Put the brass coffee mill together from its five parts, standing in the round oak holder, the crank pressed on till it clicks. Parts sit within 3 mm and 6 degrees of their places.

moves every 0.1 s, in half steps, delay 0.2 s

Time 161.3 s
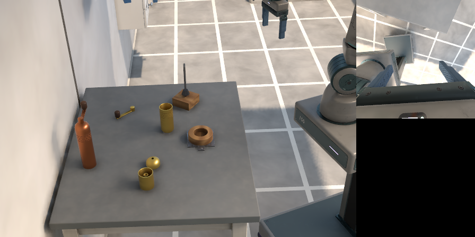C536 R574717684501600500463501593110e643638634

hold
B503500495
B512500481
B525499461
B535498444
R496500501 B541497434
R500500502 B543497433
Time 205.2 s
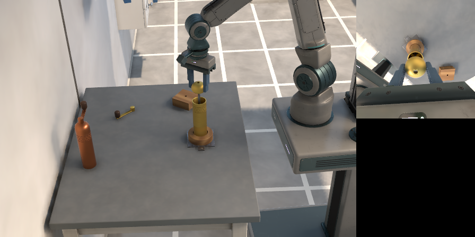C536 R502742627500600500417500555048e579641642

R498538501e477510522
R500530500
R499522498
R500516500
R501514502
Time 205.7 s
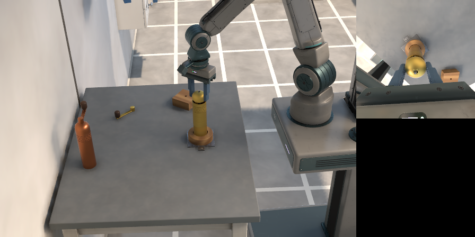C536 R502751627500600500416500555048e573643646

R501510502
R500504500
hold
hold
R500500500
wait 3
R500500500500500500528
hold
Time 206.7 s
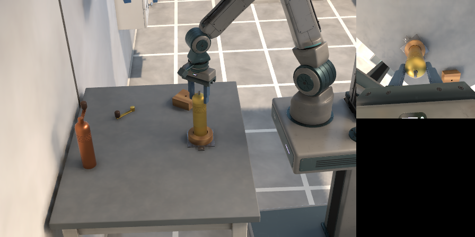C536 R503752627500600500417500555048e572643647

hold
hold
R500490500
R498464501
R490438508500498500500
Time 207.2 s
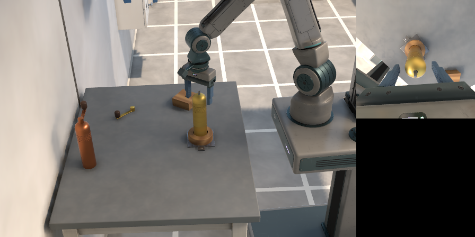C536 R502752627500600500417500555076e573643647

R469424525500492500500
R444438544500486500500
R421474560500480500500
R412512566502476499468
R413540567502476499500
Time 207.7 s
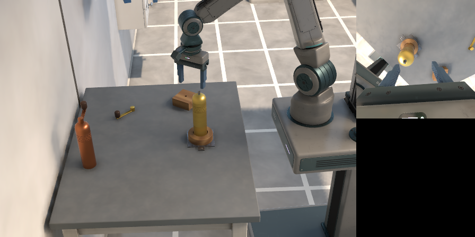C536 R492738635499600500412499547076e572644649

R416554564500476500500
R421564560500476500500
R423570559500476500500e423572555
R423570559501476502500e428576551
R423570559501476502500
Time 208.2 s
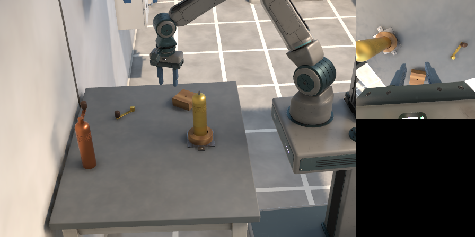C536 R471751651501600500404501527044e552660665

R422570557503476501500
R424570557503476501500
R424570557501476502500
R424568559501476502500
R424570557501476502500
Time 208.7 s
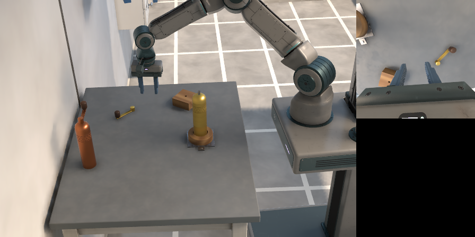C536 R452769666500600500400500507044e535681673

R428564551501478502500
R443550540501482502500
R462534528501488502500
R482516514
R493506505502498499500
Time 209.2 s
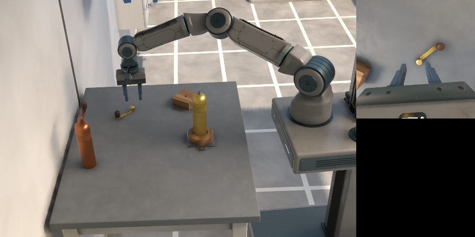C536 R436783677500600499401500490044e522703673

hold
R499500498
hold
R500504500
R499520503
R498536505
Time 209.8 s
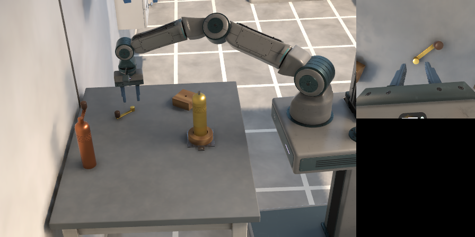C536 R436783678500600500401500489044e521705672

R499544503
R498538501
R500530500
R500520500
R500510500
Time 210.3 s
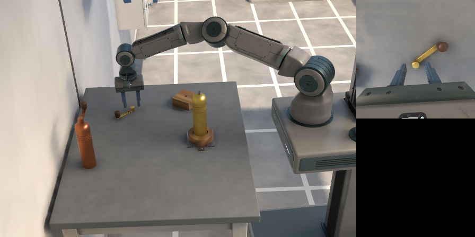C536 R435792679500600500401500489044e519710672

hold
R500500500
R502500499500500500460
R502500499500500500460
R500500500500500500462
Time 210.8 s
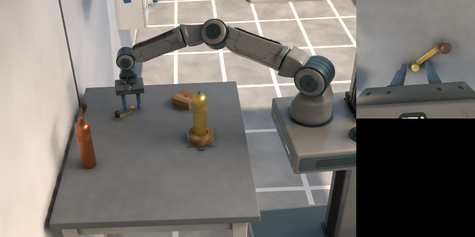C536 R435794679500600500401500489044e519710672

hold
hold
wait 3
R505470496
R511440491500498500500
R531416477501496502500e536422515
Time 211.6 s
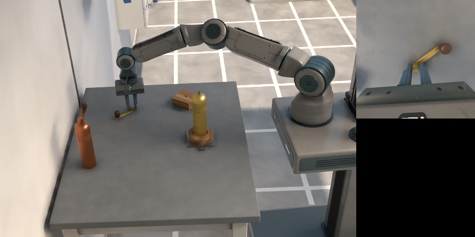C536 R435794679500600500401500489017e520709672

R551416460498494501500
R566420450498494501500
R574430442499492498500
R579436438499492498500
R578436436499490498500
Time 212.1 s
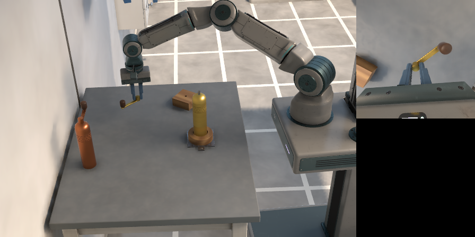C536 R446774670499600500401499485017e532686675

R579436438499492498500
R579436438499492498500e564426487
R579436438497492499500
R579436438498490501500
R578436436500490500500
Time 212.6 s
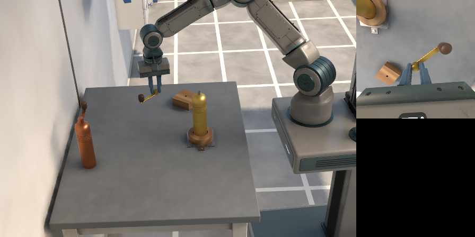C536 R466758654500600501403500477017e548665671

R578434436499492498500
R578434436499492498500
R580438437497492499500
R583456432497490499500
R582476435499492498500e567462452
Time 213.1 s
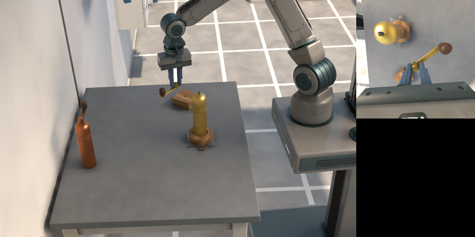C536 R486742639499600501405499469017e567649661

R568496444499492498500
R550506458
R528506478
R510502492
hold
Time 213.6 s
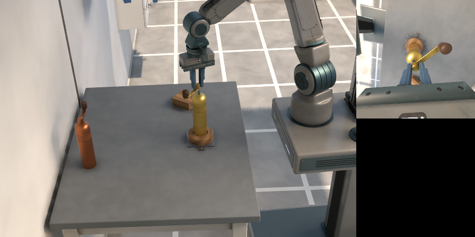C536 R503738625500600500407500464017e579642651

hold
R498500501500498500500
R497502503
R497504508
R497506508
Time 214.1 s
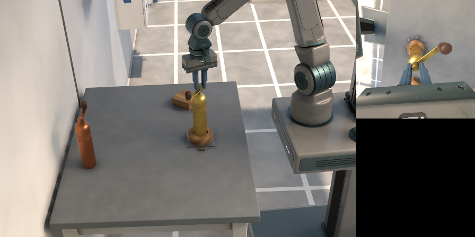C536 R503738625500600500407500463017e578643651

R497506508
R496508506
R498508505
R499508503
R500510500
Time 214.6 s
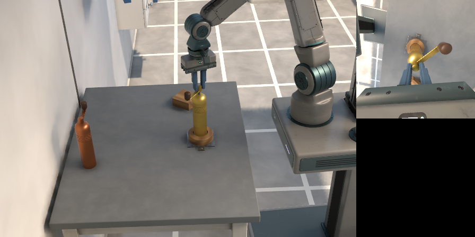C536 R502740627500600500407500463017e577643653

R500510500
R500510500
R500510500
R500510500
R500510500
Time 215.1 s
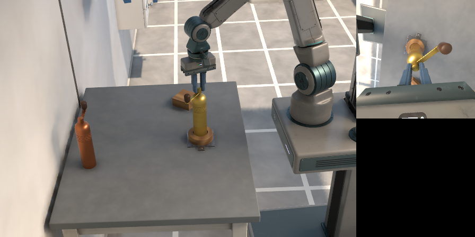C536 R502743627500600500407500463017e576644654

R500508500
R500500500
hold
hold
hold
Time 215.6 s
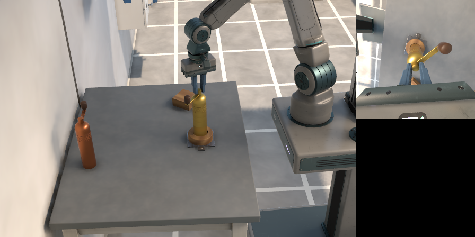C536 R502743627500600500407500463017e576644654

hold
hold
R500506500
R500512500
R500518500
R500522500
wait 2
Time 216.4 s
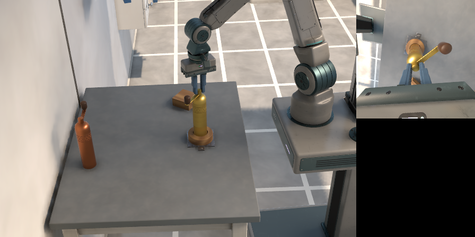C536 R502744627500600500407500463018e575644654

hold
R501508502
R501500502
R500496500
R500494500
R500492500
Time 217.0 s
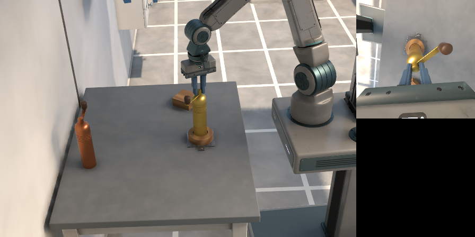C536 R502745627500600500407500463017e575644654

hold
hold
hold
R500504500
R500506500500498500527
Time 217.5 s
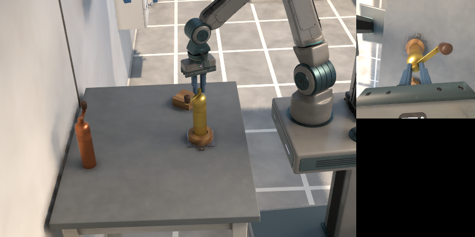C536 R502744627500600500407500463017e576644654

R500506500
R500502500500500500500
hold
R500496500
R500472500
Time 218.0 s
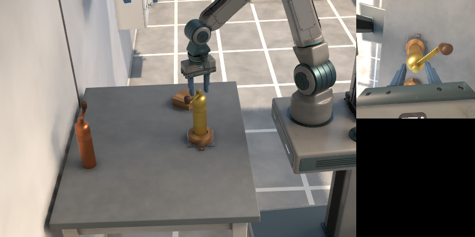C536 R502745627500600500407500463044e575644654

R502442499
R502414499
R502404499
R502416499e534486471
R502438499
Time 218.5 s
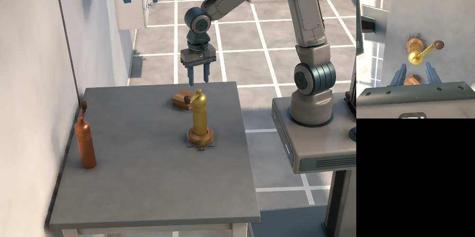C536 R502729627499600500407500463044e583641648

R501468502
R500488500
hold
hold
hold
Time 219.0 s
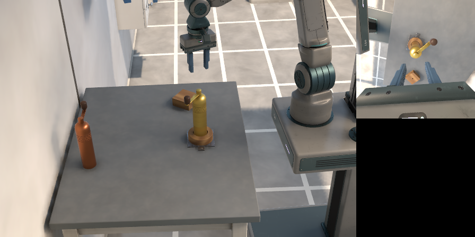C536 R502721627500600500407500463044e586640645

hold
hold
hold
hold
hold
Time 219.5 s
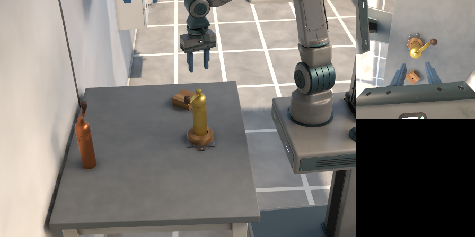C536 R503721627500600500407500463044e586640645

hold
hold
hold
hold
hold
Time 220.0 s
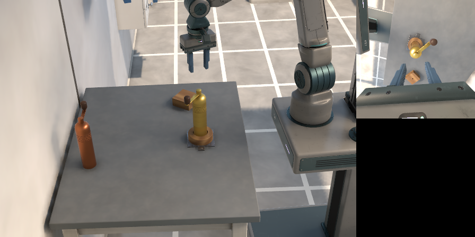C536 R503721627500600500407500463044e586640645

done
